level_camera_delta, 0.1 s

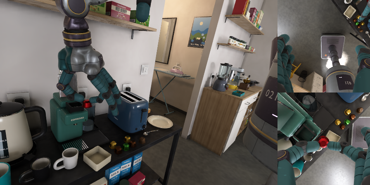R -180 245 571, 7 96 26, 100 -5 -8, 22, tips 0 -27 208, 37 125 232, 0 23 210, -37 125 232. L -7 -78 258, 0 100 0, 5 0 100, 202, tips 0 120 232, 37 -117 234, 0 -117 234, -37 -117 234. Camera 502, 4 30 95, 99 -13 0

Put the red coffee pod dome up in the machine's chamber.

R467481479500498502485t500505498i500500500m500493497r500500500 L500500500
